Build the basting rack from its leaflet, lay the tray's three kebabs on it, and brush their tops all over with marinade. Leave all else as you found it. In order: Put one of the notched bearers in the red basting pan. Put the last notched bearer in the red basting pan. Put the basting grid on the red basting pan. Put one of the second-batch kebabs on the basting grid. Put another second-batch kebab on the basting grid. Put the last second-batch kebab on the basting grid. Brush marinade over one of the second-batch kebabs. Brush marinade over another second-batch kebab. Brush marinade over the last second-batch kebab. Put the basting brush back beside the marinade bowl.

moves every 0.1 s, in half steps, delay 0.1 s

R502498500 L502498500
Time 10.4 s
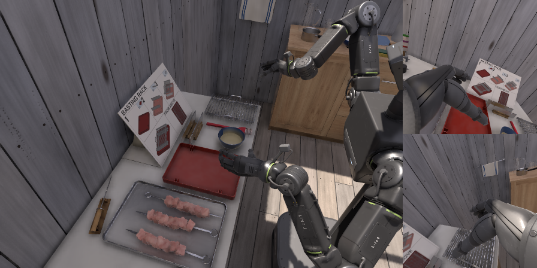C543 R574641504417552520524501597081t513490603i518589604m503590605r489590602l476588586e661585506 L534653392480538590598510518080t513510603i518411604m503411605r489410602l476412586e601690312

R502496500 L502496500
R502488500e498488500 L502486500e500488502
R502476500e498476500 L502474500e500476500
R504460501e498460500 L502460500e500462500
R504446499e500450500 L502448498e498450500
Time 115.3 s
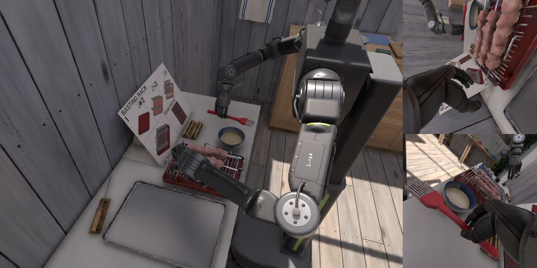C543 R536697495505600499472500404013t513525604i517551605m503550605r489549602l477546592e601639554 L482677401433571521469500405038t513486605i520435605m506435605r492466555l482467550e560635325

hold
hold
R501492494501498506500 L502496484
R498482486503496510500 L501492466
R492464471503490521500 L500484433
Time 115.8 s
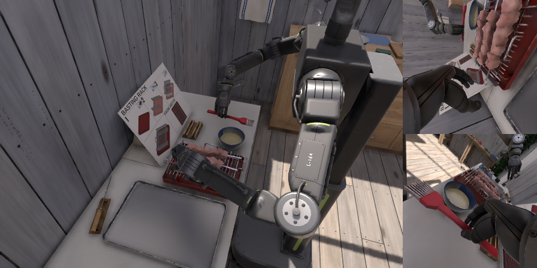C543 R536696495505600499472500404013t513525604i517551605m503550605r489549602l477546592e601638554 L482677400433571522469500405038t513486605i520435605m506435605r492466555l482467550e560634325

R488450460506484531500e487488504 L500478405
R485438447507480537500 L499472383
R482434443508476542500 L497472378
R481436437508476544500 L499476397
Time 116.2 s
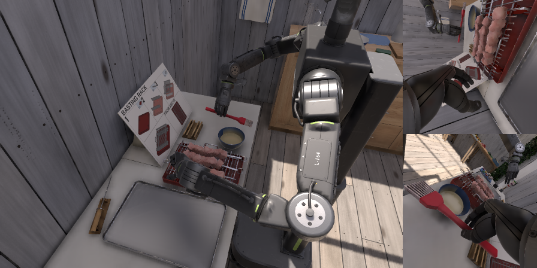C543 R533688488487599502481499402013t513525604i517551605m503550605r489549602l477546592e599637555 L481673385433571522469500405038t513486605i520435605m506435605r492466555l482467550e568630320

R479438434506476545500 L499482423
R479438434506476545500 L501488454
R479438436508474546500
R479436438508474546500
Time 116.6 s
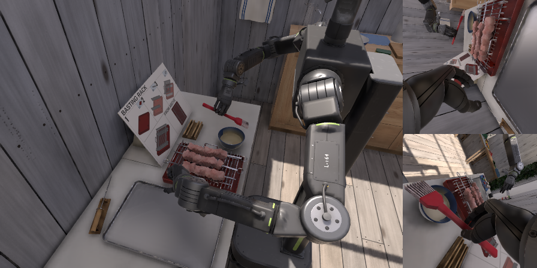C543 R529678478463593503494500400013t513525604i517551605m503550605r489549602l477546592e595638553 L481671373433571522469500405038t513486605i520435605m506435605r492466555l482467550e571630320

R479436438508476544500
R482446443506478541500
R485460449505480535500 L502498500
R489480464504486527500
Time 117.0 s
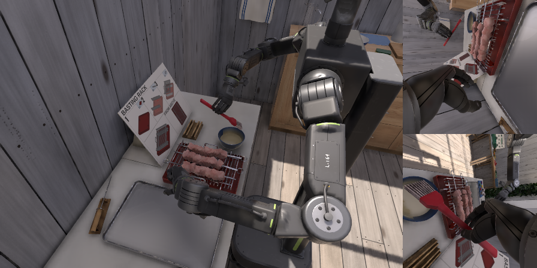C543 R524669468442582500507505400013t513525604i517551605m503550605r489549602l477546592e589639549 L481671372433571522469500405038t513486605i520435605m506435605r492466555l482467550e571630320

R493496479504490517500
hold
R503504496499498504500
Rt498516495i500490497
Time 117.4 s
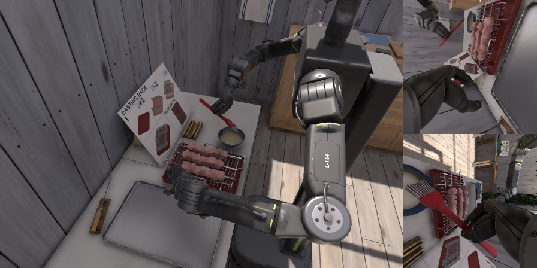C543 R522667464435576498512508401013t513525604i517551605m503550605r489549602l477546592e587640548 L481671372433571522469500405038t513486605i520435605m506435605r492466555l482467550e571630320

R504500501
hold
hold
hold
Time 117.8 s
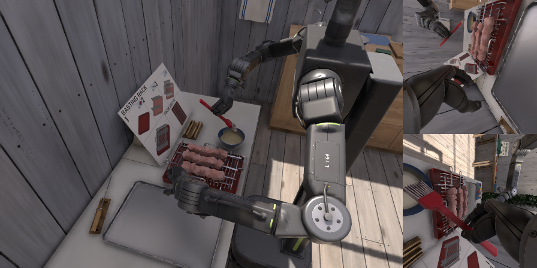C543 R523668464435576498512507401013t512525604i518550606m503550605r489549602l477546592e588641548 L481671372433571522469500405038t513486605i520435605m506435605r492466555l482467550e571630320

hold
hold
R504498503
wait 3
R502508502
R503520505498502502500
R505538505495504503500
